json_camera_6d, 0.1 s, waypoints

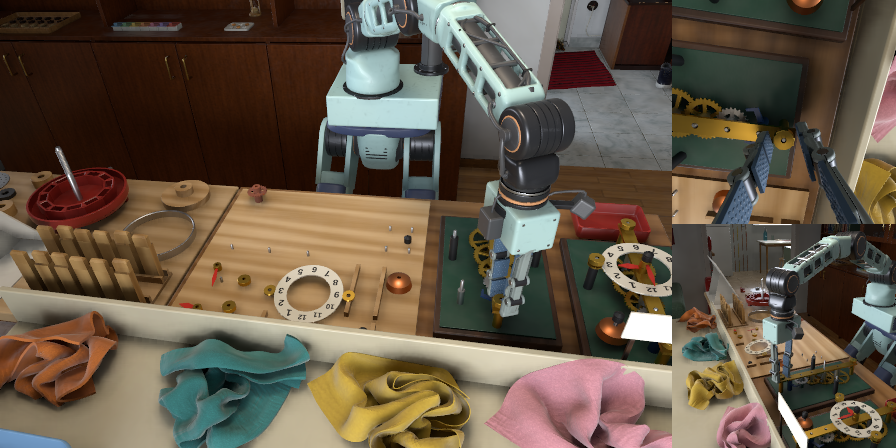R 257 107 795, 6 79 61, 19 59 -78, 32. Base. Camera 681, -6 -79 -61
{"arm": {"position": [0.257, 0.107, 0.795], "rotation": [0.979, -0.166, 0.118, 0.195, 0.589, -0.784], "gripper": 0.032}, "base": [0.000, 0.000, 0.000]}

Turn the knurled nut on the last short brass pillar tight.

{"arm": {"position": [0.257, 0.107, 0.795], "rotation": [0.843, -0.368, 0.392, 0.535, 0.490, -0.688], "gripper": 0.013}, "base": [0.000, 0.000, 0.000]}
